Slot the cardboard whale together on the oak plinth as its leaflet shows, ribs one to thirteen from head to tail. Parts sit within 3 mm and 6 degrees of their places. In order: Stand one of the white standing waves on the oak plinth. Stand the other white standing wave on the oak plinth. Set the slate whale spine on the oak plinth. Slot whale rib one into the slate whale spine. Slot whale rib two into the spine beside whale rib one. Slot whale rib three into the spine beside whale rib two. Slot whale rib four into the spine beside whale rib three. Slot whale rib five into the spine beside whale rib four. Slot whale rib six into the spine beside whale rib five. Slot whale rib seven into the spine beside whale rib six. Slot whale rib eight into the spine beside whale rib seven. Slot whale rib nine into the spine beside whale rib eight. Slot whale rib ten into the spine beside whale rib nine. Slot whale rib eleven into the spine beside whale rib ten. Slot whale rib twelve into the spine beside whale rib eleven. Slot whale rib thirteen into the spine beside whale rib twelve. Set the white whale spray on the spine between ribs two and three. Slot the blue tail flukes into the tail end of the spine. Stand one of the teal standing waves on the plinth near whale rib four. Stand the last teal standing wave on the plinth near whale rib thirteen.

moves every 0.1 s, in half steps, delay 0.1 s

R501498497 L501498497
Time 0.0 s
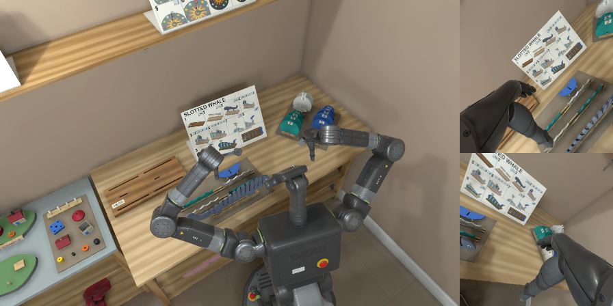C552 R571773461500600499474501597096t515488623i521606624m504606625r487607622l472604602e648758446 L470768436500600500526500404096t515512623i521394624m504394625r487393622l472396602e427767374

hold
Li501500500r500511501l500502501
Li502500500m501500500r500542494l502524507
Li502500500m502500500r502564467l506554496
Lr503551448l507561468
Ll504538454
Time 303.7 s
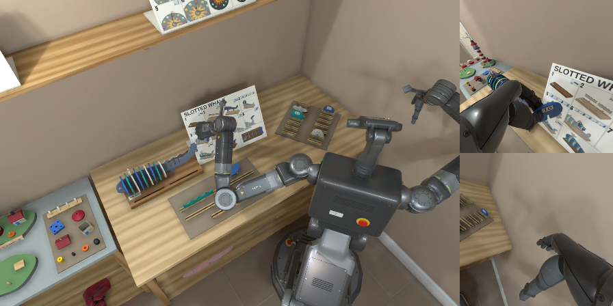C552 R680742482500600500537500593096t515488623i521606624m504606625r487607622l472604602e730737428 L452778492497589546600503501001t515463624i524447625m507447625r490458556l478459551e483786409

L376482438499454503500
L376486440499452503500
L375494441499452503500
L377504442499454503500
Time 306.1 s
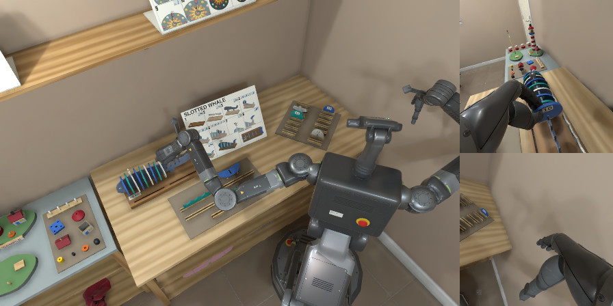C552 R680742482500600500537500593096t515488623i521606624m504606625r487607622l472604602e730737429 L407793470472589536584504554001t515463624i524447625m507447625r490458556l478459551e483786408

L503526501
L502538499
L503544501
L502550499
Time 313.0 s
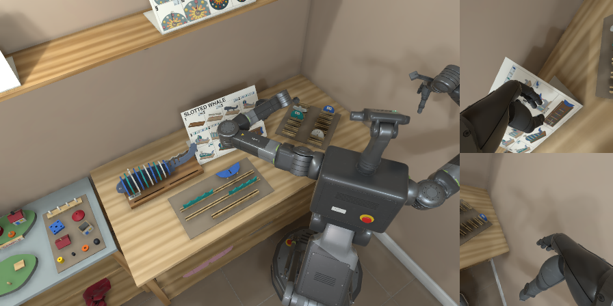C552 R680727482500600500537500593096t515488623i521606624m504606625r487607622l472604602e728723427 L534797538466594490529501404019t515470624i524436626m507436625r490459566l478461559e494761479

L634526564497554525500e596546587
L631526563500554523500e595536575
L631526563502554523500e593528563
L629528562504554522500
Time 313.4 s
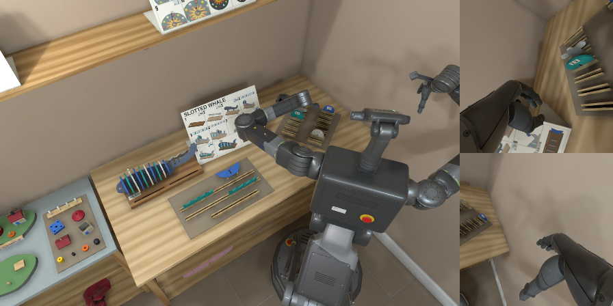C552 R680727482500600500537500593096t515488623i521606624m504606625r487607622l472604602e728723427 L559802552449586504492500400019t515470624i524436626m507436625r490459566l478461559e513769495

L629532562507554523500
L620540557508550521500
L583550539506536515500
L541558518505520507500
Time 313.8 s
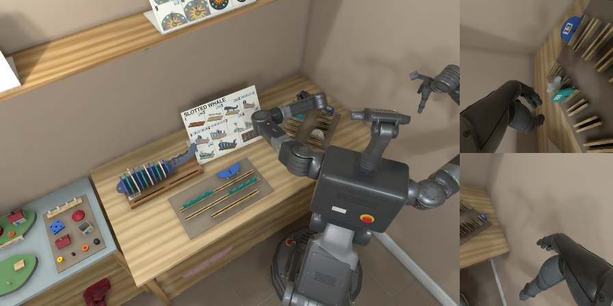C552 R680727482500600500537500593096t515488623i521606624m504606625r487607622l472604602e728723427 L581808564442578523462499407019t515470624i524436626m507436625r490459566l478461559e527772501

L508552505
L498538501
L497518499
R499498498
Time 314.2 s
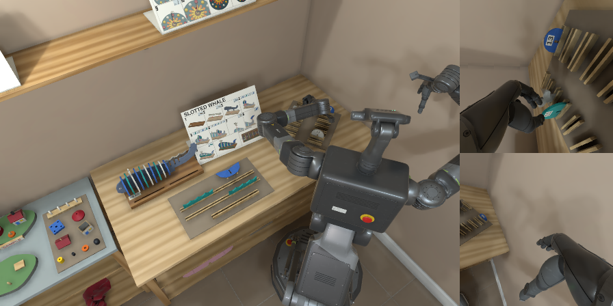C552 R680727482500600500537500593096t515488623i521606624m504606625r487607622l472604602e728723427 L587818567441575530455500411019t515470624i524436626m507436625r490459566l478461559e531777501

hold
hold
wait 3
L497496497
hold
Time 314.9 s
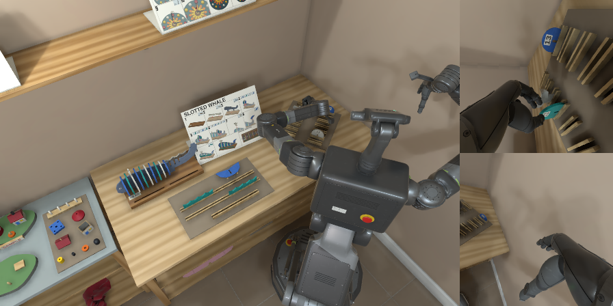C552 R680727482500600500537500593096t515488623i521606624m504606625r487607622l472604602e727723427 L587819567442576530455500411019t515470624i524436626m507436625r490459566l478461559e530777501

hold
hold
L499516496t500498500i500504499m500502500e500500500
L499532496t500496500i500506499m500504500
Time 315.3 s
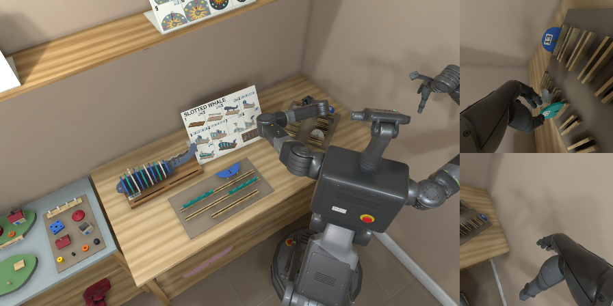C552 R680727482500600500537500593096t515488623i521606624m504606625r487607622l472604602e727723427 L586819567442576530455500411019t515470624i524436626m507436625r490459566l478461559e530777501

L497534499t500496500i500506500m500504500
L499522498t500496500i500504500m500504500
L499510498t500496500i500504500m500505500
Lt500496500i500505500
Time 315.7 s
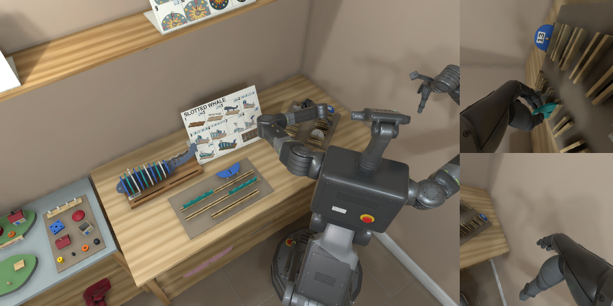C552 R680727482500600500537500593096t515488623i521606624m504606625r487607622l472604602e727723427 L586825566442576530455500411009t515465624i524443625m507441625r490459566l478461559e530779500

Lt500496500i500505500m500505500
Lt500501500i499500500m500505500
Lm500505500
L499498498t501495499i499504499m500500499
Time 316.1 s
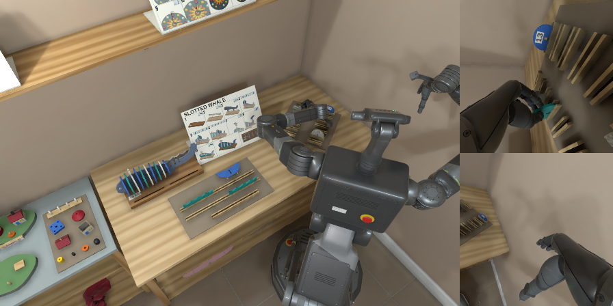C552 R680727482500600500537500593096t515488623i521606624m504606625r487607622l472604602e727723427 L586825566442576530455500411004t515465625i524445626m507446626r490459566l478461559e530779500

Lt501487496i499507498m499501498r500500498l501499499
L499496498t502483494i499509497m499503497r500500497l501499497
L499488498i498509497m499506498
L499474498t501486495m500506497r500500497l501500497
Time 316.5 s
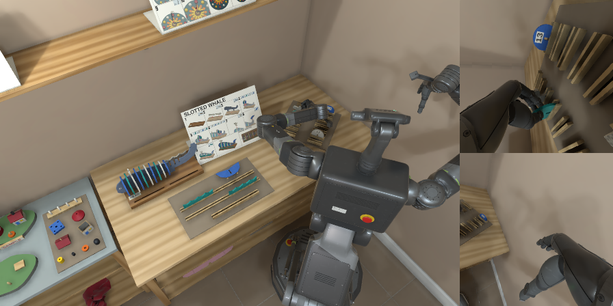C552 R680727482500600500537500593096t515488623i521606624m504606625r487607622l472604602e727723427 L586825566442576530455500411001t515462624i524446626m506446625r490459564l479460557e530779501

L497444497r500500497
L491418493500502500500l500500498
L467396481500504500500r500500497l500500498
L442390467500506500500e432446485
